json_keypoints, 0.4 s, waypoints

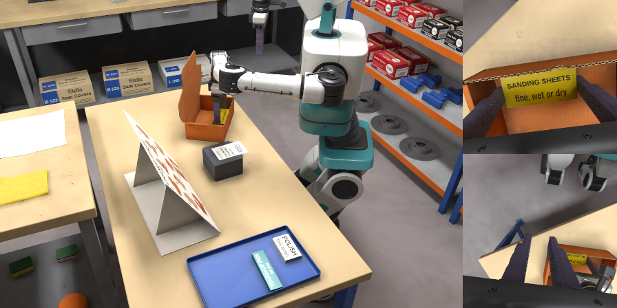R 321 -192 1072, 0 0 -100, 0 100 0, 28. L 462 -50 834, -1 1 -100, 0 100 1, 118. Base. Camera 132 1460 1790, 15 -79 -60, -98 -18 -1
{"right": {"points": [320.9, -191.9, 1191.9, 320.8, -215.9, 1071.9, 320.8, -167.6, 1071.9]}, "left": {"points": [462.7, -50.3, 953.6, 461.8, 19.3, 834.0, 461.7, -118.3, 833.2]}, "base": [0.0, 0.0, 0.000]}

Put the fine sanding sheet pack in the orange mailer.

{"right": {"points": [320.8, -192.0, 1191.9, 320.6, -215.9, 1071.8, 320.7, -167.6, 1071.9]}, "left": {"points": [462.7, -48.5, 937.7, 462.6, 17.6, 817.8, 462.4, -114.2, 817.6]}, "base": [-0.1, 0.0, 0.000]}
